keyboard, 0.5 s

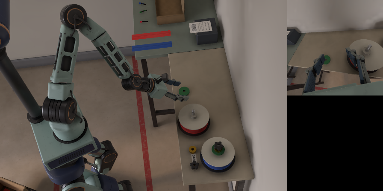R 3 1417 1013, 70 66 26, 36 -1 -93, 80. Camera 2346, -10 81 57, 99 12 0

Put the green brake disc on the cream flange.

> f71 w66 q4
